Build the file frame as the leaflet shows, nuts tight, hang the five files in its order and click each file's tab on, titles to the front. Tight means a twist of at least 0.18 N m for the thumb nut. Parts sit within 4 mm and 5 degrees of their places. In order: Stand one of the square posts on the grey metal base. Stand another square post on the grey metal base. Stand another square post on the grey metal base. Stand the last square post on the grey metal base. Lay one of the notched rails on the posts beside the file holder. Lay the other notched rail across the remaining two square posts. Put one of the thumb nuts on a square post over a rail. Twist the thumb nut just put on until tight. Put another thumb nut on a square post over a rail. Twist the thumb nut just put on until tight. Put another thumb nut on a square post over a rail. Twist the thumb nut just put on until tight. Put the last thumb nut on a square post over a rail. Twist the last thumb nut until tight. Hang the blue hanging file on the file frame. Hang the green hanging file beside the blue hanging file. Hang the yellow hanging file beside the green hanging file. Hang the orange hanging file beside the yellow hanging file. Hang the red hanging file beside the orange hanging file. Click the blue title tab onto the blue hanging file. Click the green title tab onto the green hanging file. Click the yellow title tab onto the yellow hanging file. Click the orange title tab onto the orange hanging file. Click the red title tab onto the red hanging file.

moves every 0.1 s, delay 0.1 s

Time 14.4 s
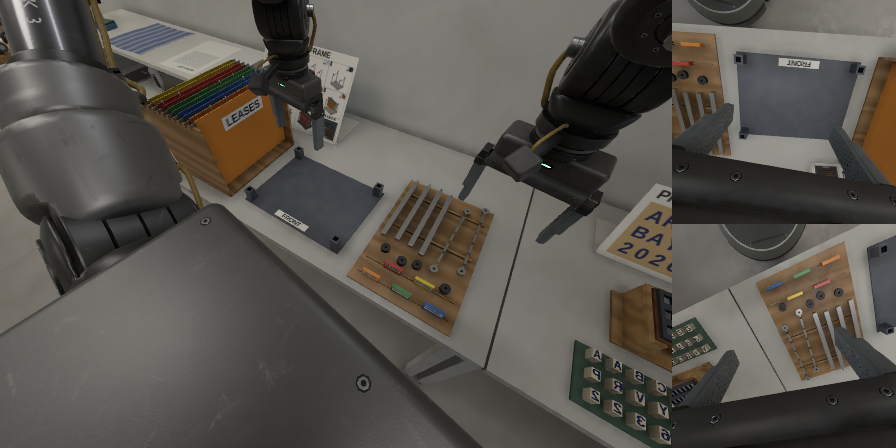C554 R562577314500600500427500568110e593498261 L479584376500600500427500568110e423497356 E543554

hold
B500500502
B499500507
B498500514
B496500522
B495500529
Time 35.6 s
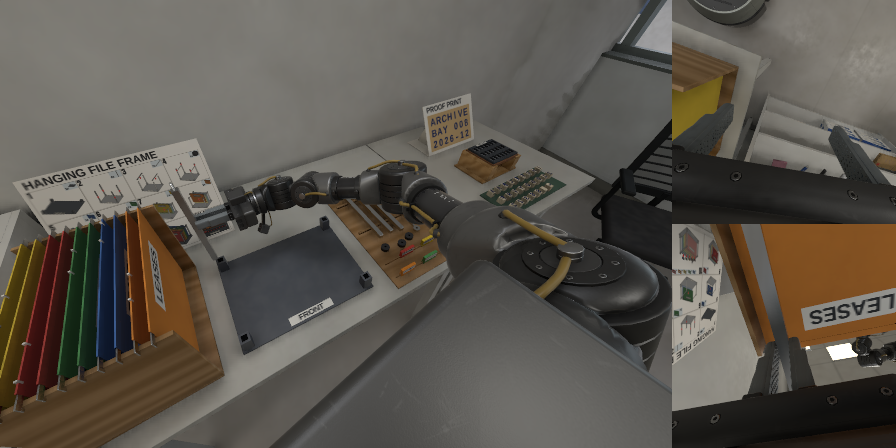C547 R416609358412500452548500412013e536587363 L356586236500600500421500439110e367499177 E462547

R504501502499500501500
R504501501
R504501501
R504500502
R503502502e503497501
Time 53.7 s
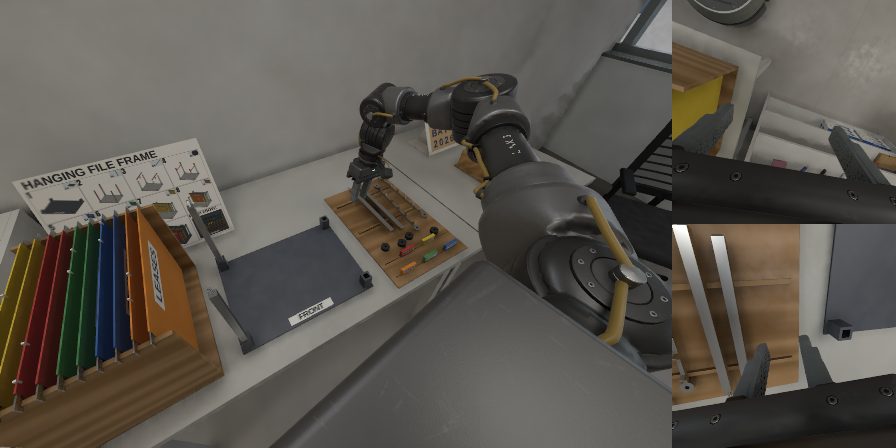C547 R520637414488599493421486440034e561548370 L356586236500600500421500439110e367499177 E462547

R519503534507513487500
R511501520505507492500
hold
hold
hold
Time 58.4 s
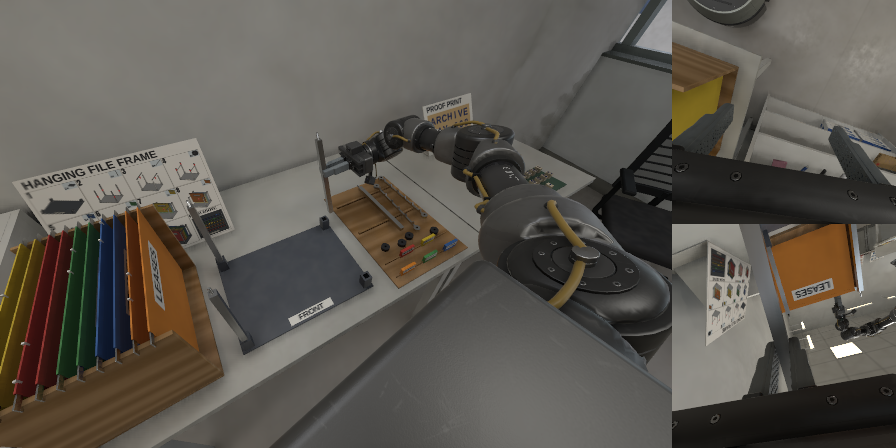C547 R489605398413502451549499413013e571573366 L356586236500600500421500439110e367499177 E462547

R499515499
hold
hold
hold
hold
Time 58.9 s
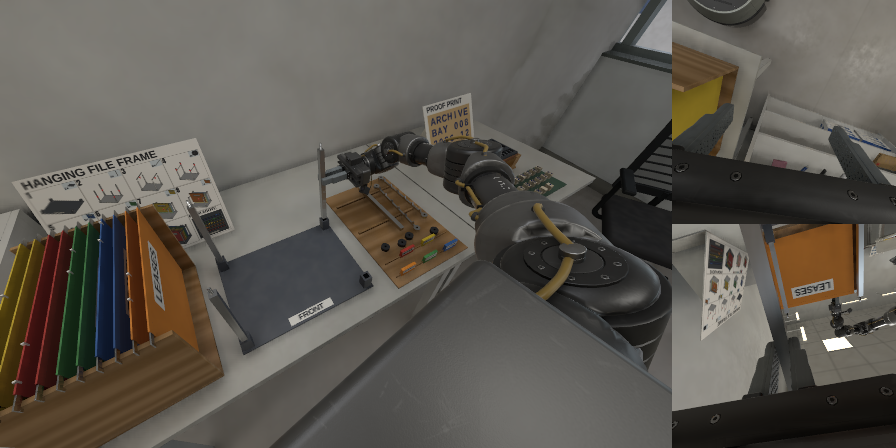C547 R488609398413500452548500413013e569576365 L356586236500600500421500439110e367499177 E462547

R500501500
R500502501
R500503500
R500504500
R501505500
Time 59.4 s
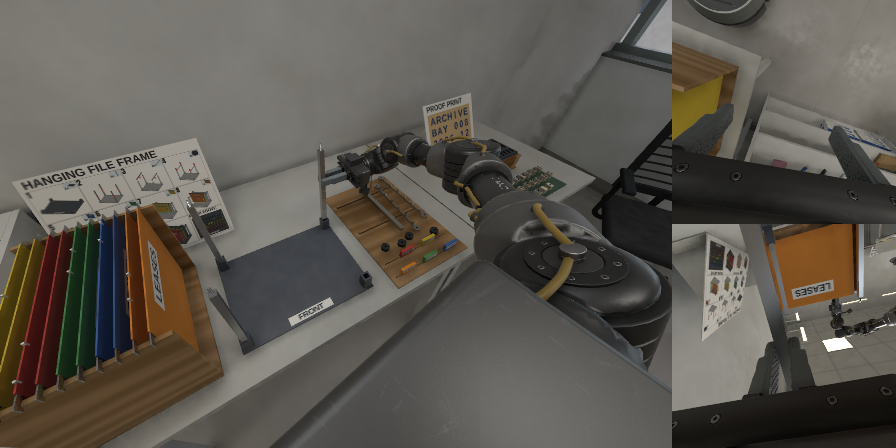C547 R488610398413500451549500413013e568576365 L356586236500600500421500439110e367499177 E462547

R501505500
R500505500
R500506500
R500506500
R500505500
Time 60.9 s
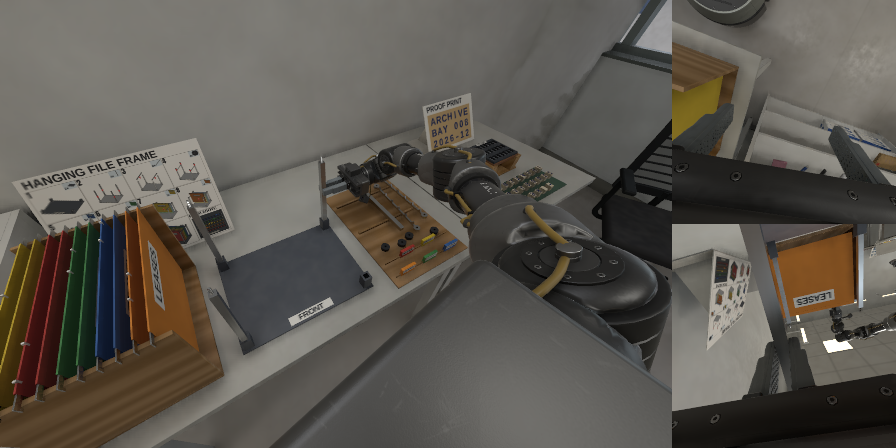C547 R489619398413500451549500413013e563581365 L356586236500600500421500439110e367499177 E462547

R500505500
R500505500
R500504500
hold
hold
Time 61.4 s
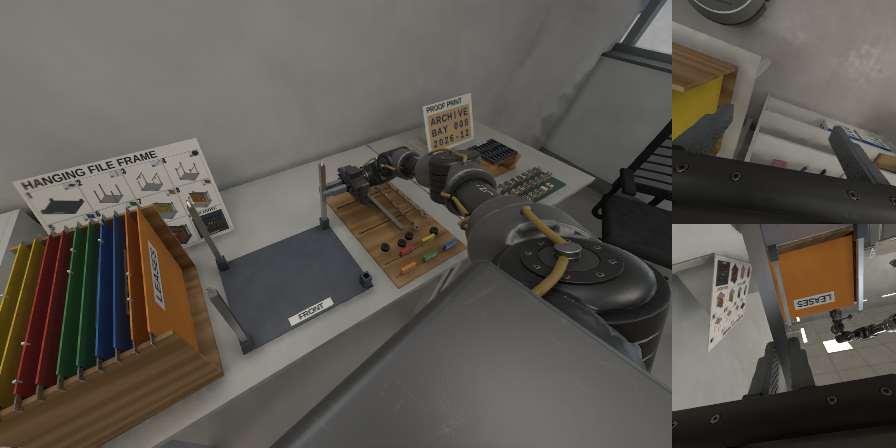C547 R489621399413500452548500413013e562582365 L356586236500600500421500439110e367499177 E462547

hold
R500500500
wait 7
R500500500500500500521
hold
hold
hold
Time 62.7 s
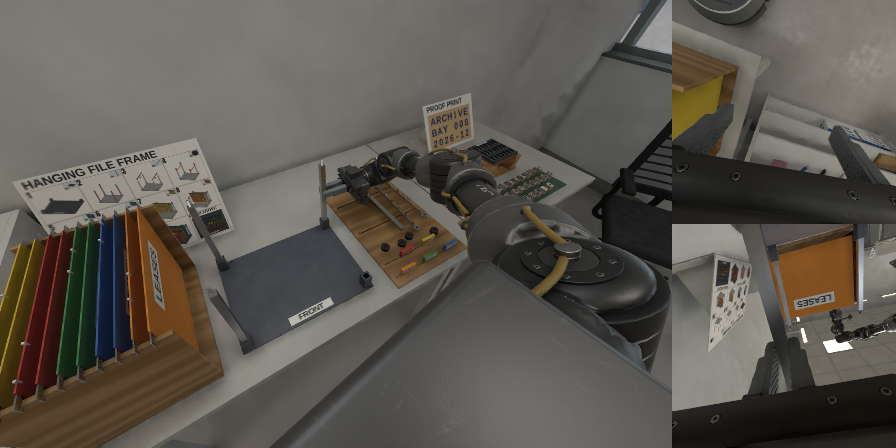C547 R489621398413500452548500413032e562582365 L356586236500600500421500439110e367499177 E462547

hold
hold
hold
hold
R502499501
R511498506
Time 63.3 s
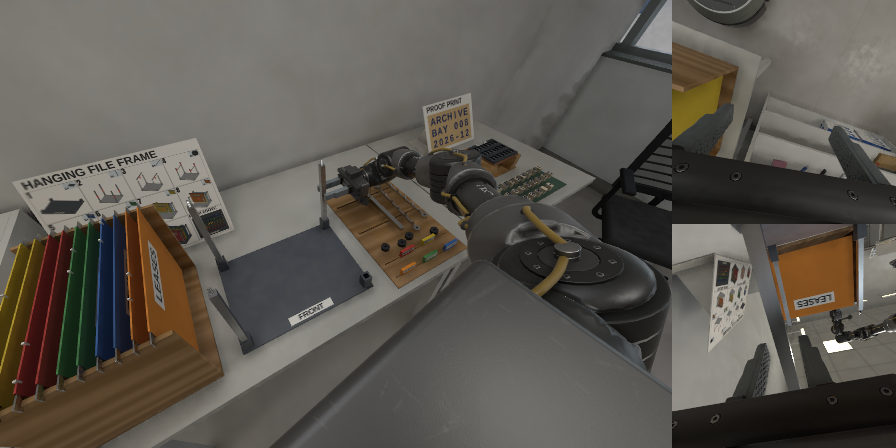C547 R489621398413500452548500413034e562582365 L356586236500600500421500439110e367499177 E462547

R522498512499500499500
R533499519498501492500
R538501522496501484500
R533504519494502476500
R522509513492504471500
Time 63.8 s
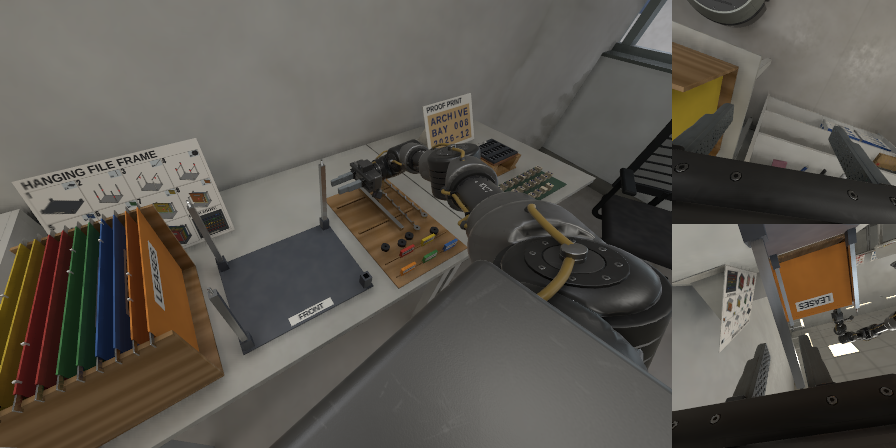C547 R502620406413511452547490412034e561576367 L356586236500600500421500439110e367499177 E462547

R517512511491506468500
R516512510492508467500
R516512510493509467500
R517512510494511468500
R517512511494513468500
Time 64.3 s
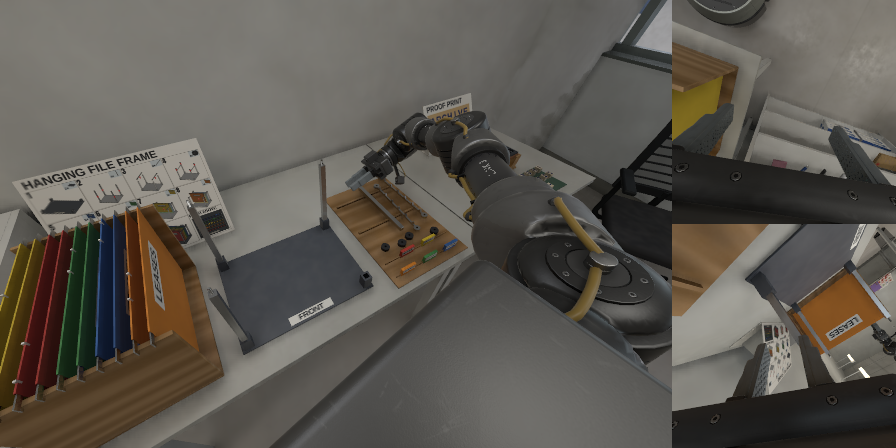C547 R511626412424550459520457412034e562561370 L356586236500600500421500439110e367499177 E462547

R517511511495515469500
R517510511497516470500
R518510511498517471500
R518510511500519471500
R518510511501520472500
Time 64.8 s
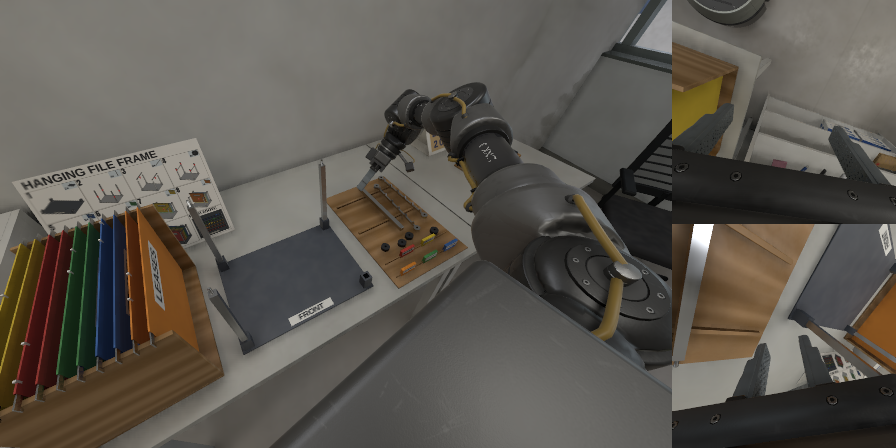C547 R520632417449581472470453417034e558552371 L356586236500600500421500439110e367499177 E462547

R519508512503521473500
R519508512504522474500
R519507512506523476500
R518507511507523477500
R515506510507519481500
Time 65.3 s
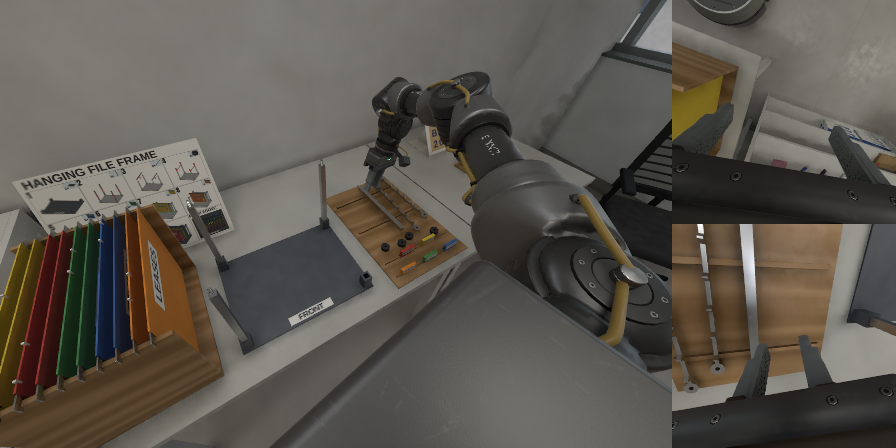C547 R530636423483598492425482436034e557549371 L356586236500600500421500439110e367499177 E462547

R511504508506514485500
R507502505504508492500
hold
hold
hold
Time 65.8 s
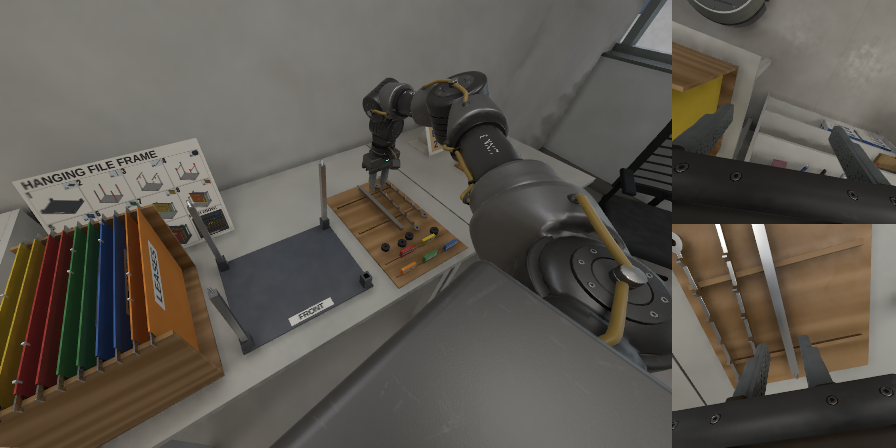C547 R534637426500600500414500450034e556549371 L356586236500600500421500439110e367499177 E462547

R500514500
R500527500
R501537500
R501536500
R501530500
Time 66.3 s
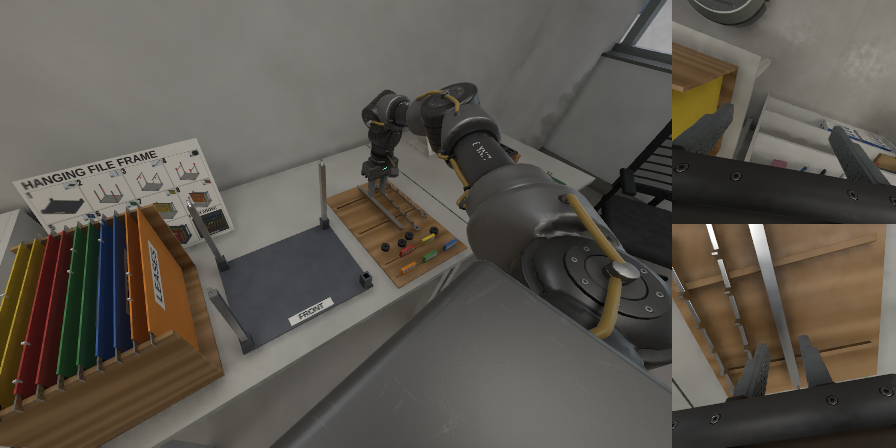C547 R535650426500600500414500450034e552557371 L356586236500600500421500439110e367499177 E462547

R500521500
R500512500
hold
R500501500
hold
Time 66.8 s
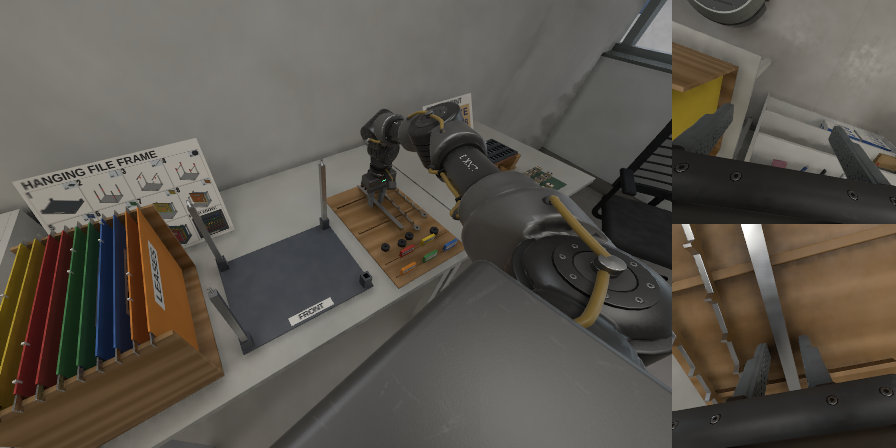C547 R535656426500600500414500450034e550562371 L356586236500600500421500439110e367499177 E462547

hold
R500500500500500500466
hold
hold
hold
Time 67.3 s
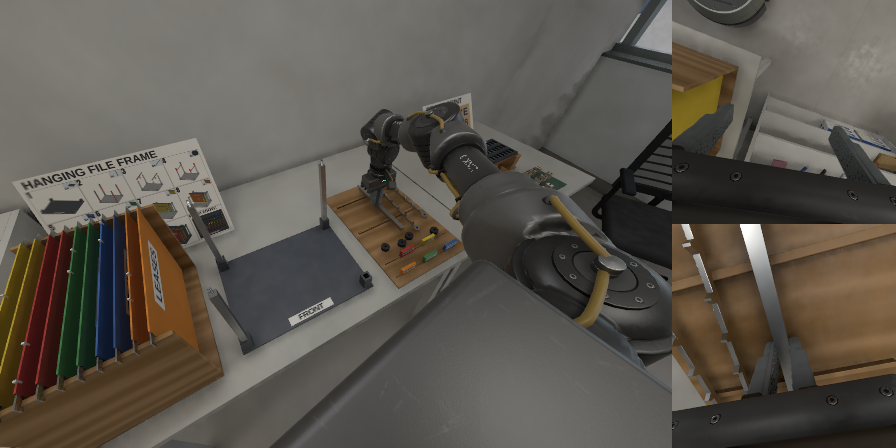C547 R535656426500600500414500450014e550562371 L356586236500600500421500439110e367499177 E462547

hold
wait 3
R500486500
R499470500
R499453498500499501500e517465502
R499446493499497503500e522460499
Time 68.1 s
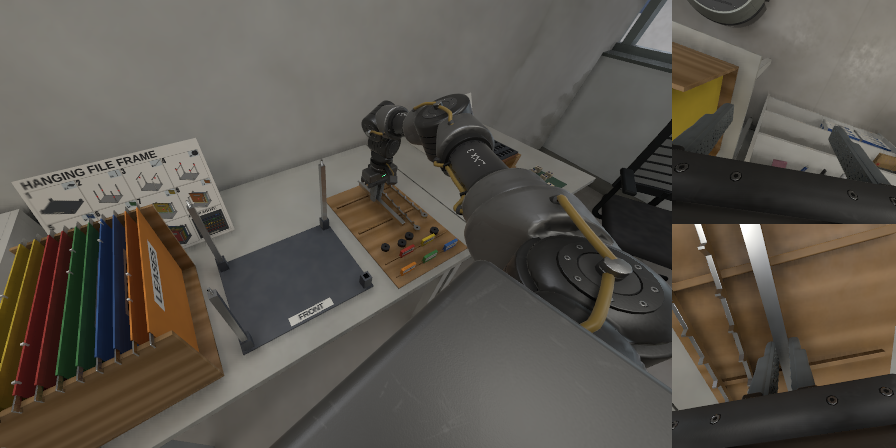C547 R534644425499600500414499449013e554555371 L356586236500600500421500439110e367499177 E462547

R497445483496492508500e533463496 Le499501500
R493450472494486514500e543471492
R492463461492480519500e549483488
R490471455492477523500
R490482451492475526500
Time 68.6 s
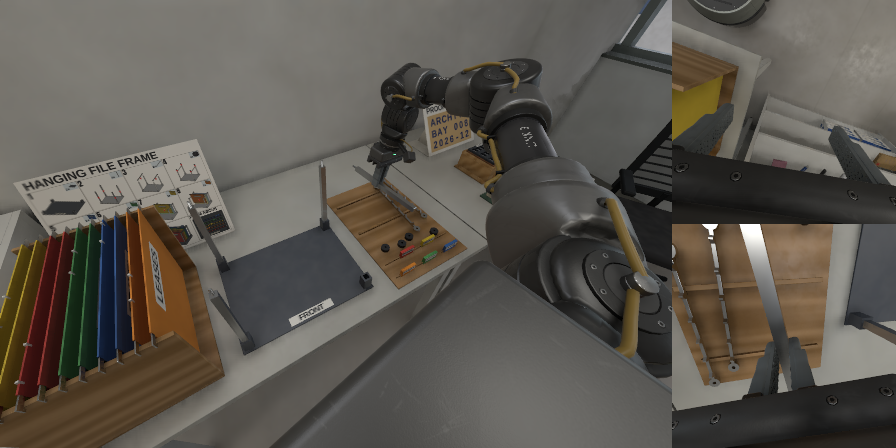C547 R531624411476596489433475430013e576542366 L356586236500600500421500439110e367499177 E462547

R489483451494475528500
R489485451497476530500
R489484451499478530500
R490484451500479531500
R490483452502481532500
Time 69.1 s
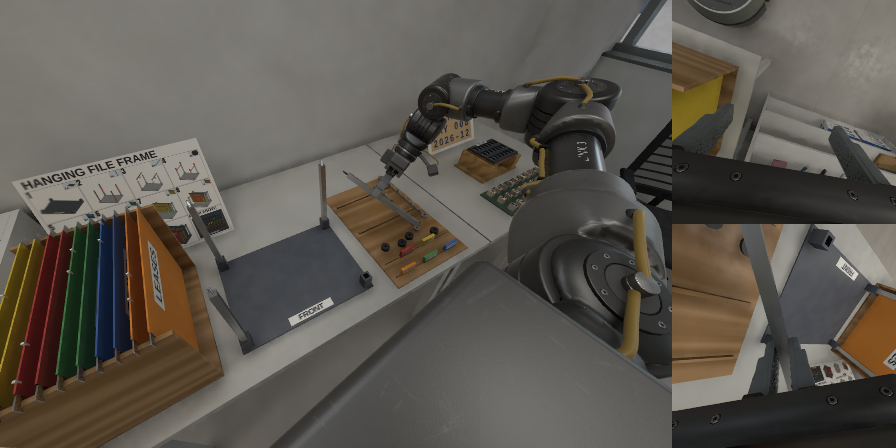C547 R525616387441575469485452414013e599548356 L356586236500600500421500439110e367499177 E462547

R490484453503483533500
R491483452505484534500
R492482452506486535500
R493481453507489535500
R493481453508491536500
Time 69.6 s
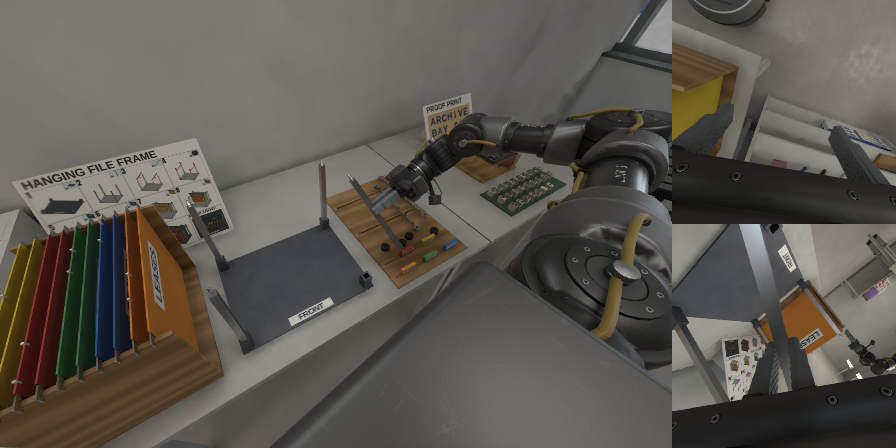C547 R520607361417533455536470412013e615553342 L356586236500600500421500439110e367499177 E462547

R494483454509493535500
R495490459508496532500
R496500467506498527500
R499512480503499517500
R500519490502500508500
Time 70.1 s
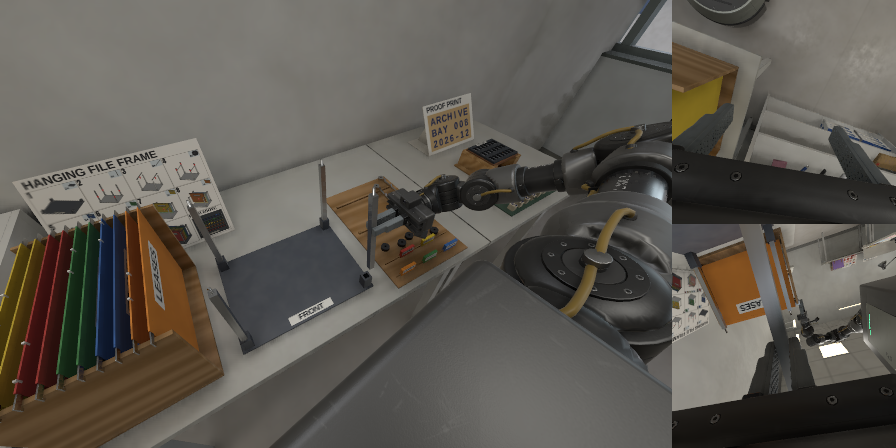C547 R518605346412501452548499412013e617556340 L356586236500600500421500439110e367499177 E462547

R501515497
R500507499500500500500
hold
hold
hold
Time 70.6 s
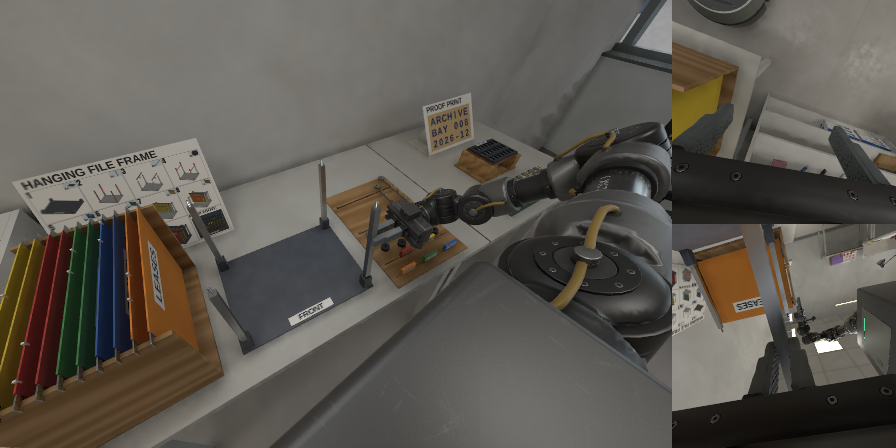C547 R518609345412500452548500412013e616558342 L356586236500600500421500439110e367499177 E462547

R500500500
R501502500
R501504500
R500505500
R500505500
R500505500
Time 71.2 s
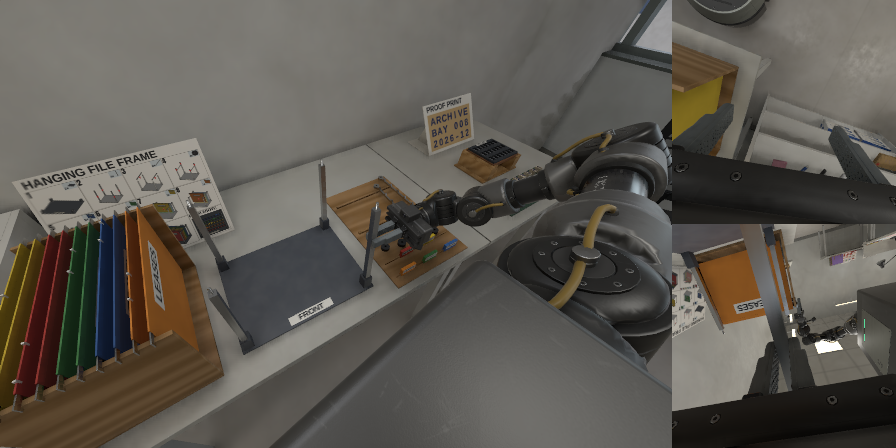C547 R518611345412500452548500412013e615558342 L356586236500600500421500439110e367499177 E462547

R500505500
R500506499
R500506500
R500505500
R500505500
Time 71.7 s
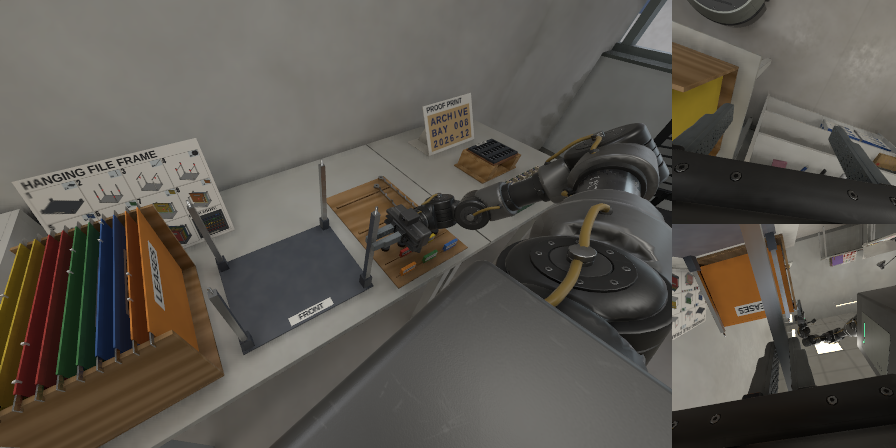C547 R518614345412500452548500412013e613560344 L356586236500600500421500439110e367499177 E462547

R500505499
R500505499
R500505500
R500506500
R500506500
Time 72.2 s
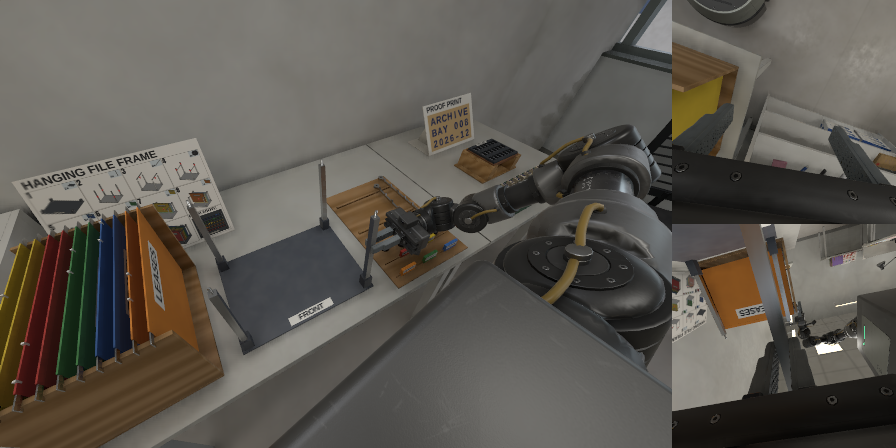C547 R518617345412500452548500412013e612561345 L356586236500600500421500439110e367499177 E462547

R500505500
R500505500
R500505499
R500505499
R500505500
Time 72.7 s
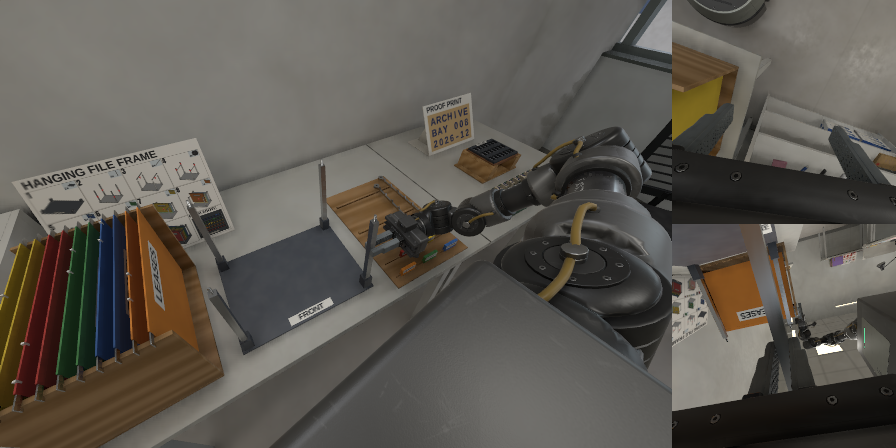C547 R518620345412500452548500412013e610562346 L356586236500600500421500439110e367499177 E462547

R500505500
R500504500
hold
hold
hold
R500500500
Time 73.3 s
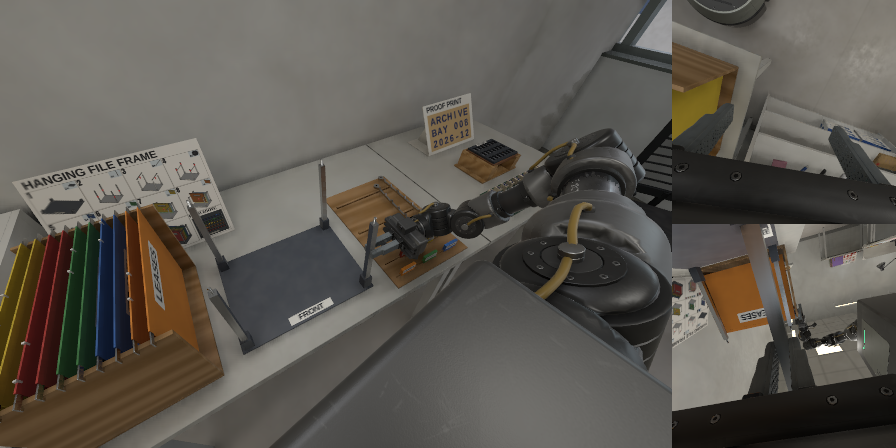C547 R518621345412500452548500412013e610563347 L356586236500600500421500439110e367499177 E462547

hold
hold
R500500500
hold
hold
hold
hold
R500500500500500500521
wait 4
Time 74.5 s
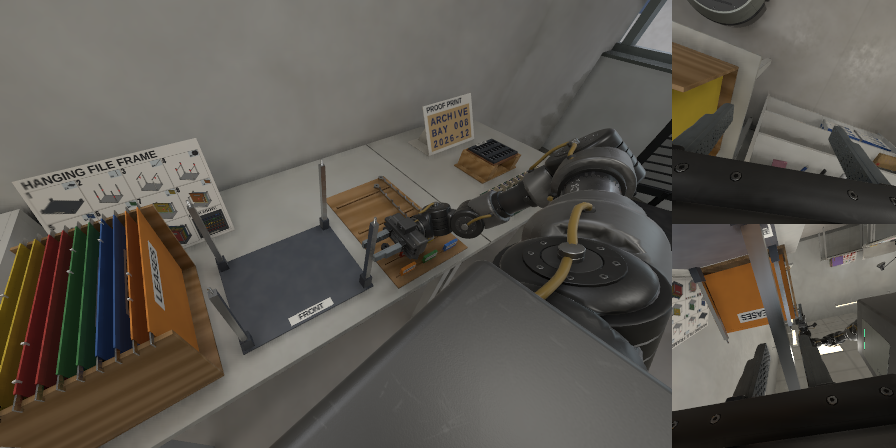C547 R518621345412500452548500412034e610563347 L356586236500600500421500439110e367499177 E462547

hold
R511498506
R523497514501500500494
R532498525507501499500
R533500533515502497500
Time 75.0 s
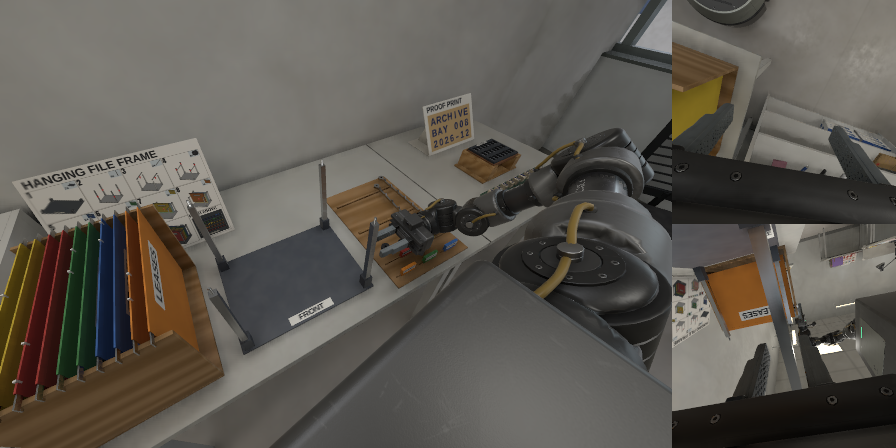C547 R526620350412502452548503412028e612562344 L356586236500600500421500439110e367499177 E462547

R524504539523503496500
R513508540530504494500
R506511539533502493500
R505511538534500491500
R505511539533498490500
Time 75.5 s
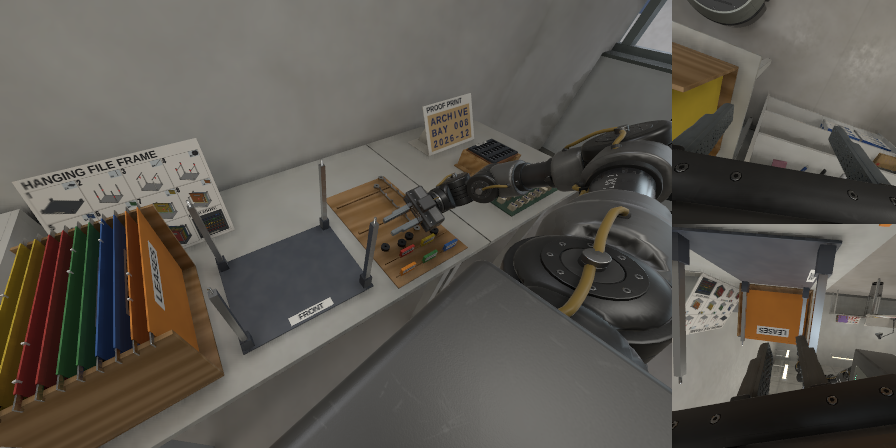C547 R534624372413536467547544424028e616556341 L356586236500600500421500439110e367499177 E462547

R506511539533497490500
R506511539532495489500
R507510539532493487500
R507510539531492486500
R507510539530490485500
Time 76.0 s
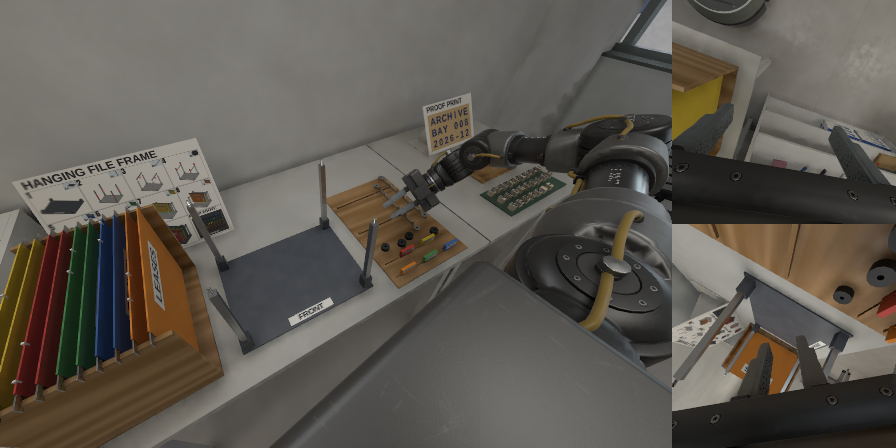C547 R537630392426566487565565461028e613554345 L356586236500600500421500439110e367499177 E462547

R507510539529489484500
R508509541528488483500e484492516
R508509540526487482500
R508507540526486481500
R508508540524485479500
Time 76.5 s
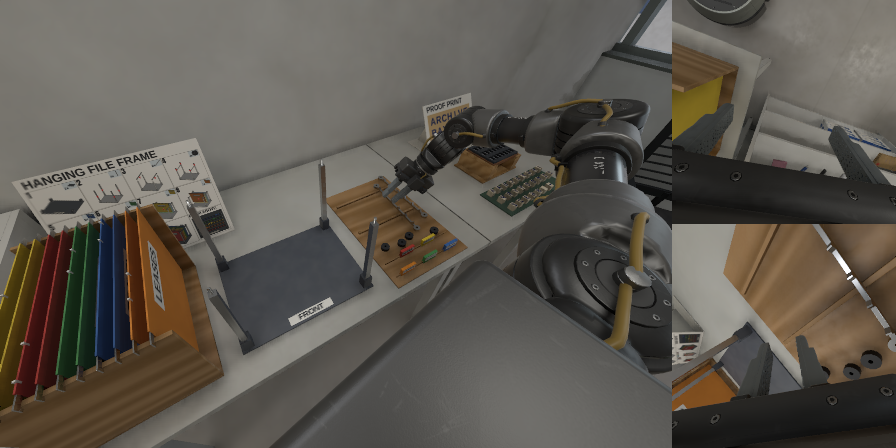C547 R541634410448585506585552503028e604551352 L356586236500600500421500439110e367499177 E462547

R509508540522484478500
R509508539520484477500
R509507539519484477500
R507505533515486480500
R505504525511489483500
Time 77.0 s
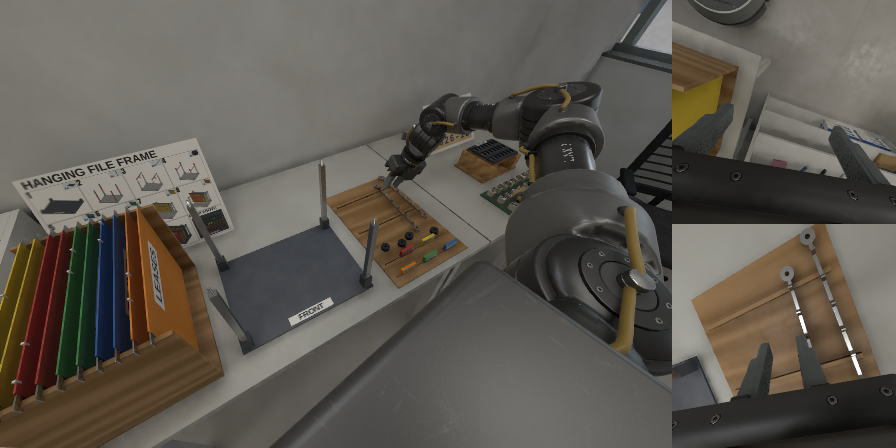C547 R546637429478594526591510539028e590548361 L356586236500600500421500439110e367499177 E462547

R503503514506494490500
Re493496503
hold
hold
hold
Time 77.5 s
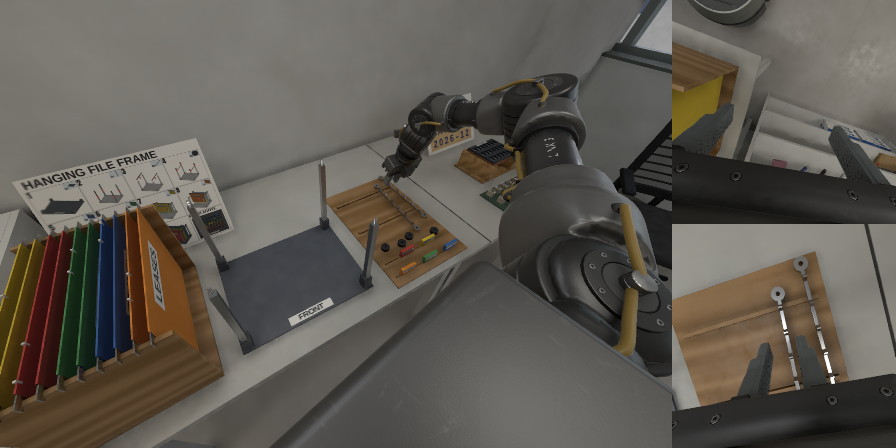C547 R547638433485594530590500544028e586547363 L356586236500600500421500439110e367499177 E462547

hold
R503509494
R506518487e512513495
R511528480
R512533478
R510532482
